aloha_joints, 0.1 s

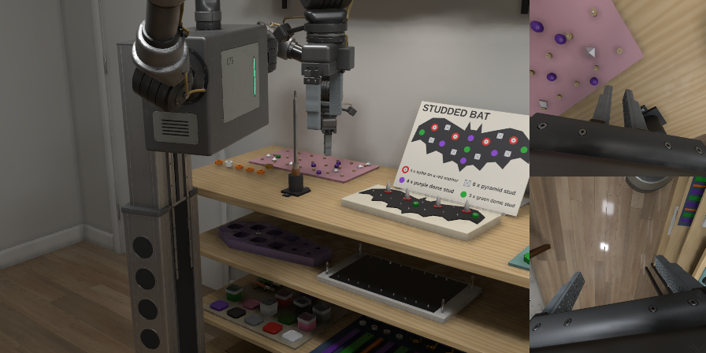R joints -27 142 34 98 -77 44 131, 477 -416 450, 0 0 -100, 0 100 0, 110. L joints 85 113 -106 119 -70 -8 -63, 166 610 102, 0 -1 -100, 39 -92 1, 18. Torso joints 781. Base. Camera 804 -1465 679, -37 88 -29, 92 38 -2
[1.476, 1.977, -1.854, 2.084, -1.227, -0.140, -1.092, 0.16, -0.467, 2.481, 0.591, 1.705, -1.344, 0.761, 2.281, 1.00, 0.781, 0.000, 0.000, 0.000]

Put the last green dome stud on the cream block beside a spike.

[1.465, 2.087, -1.861, 1.994, -1.200, -0.099, -1.194, 0.16, -0.468, 2.481, 0.591, 1.705, -1.344, 0.760, 2.282, 1.00, 0.781, 0.000, 0.000, 0.000]
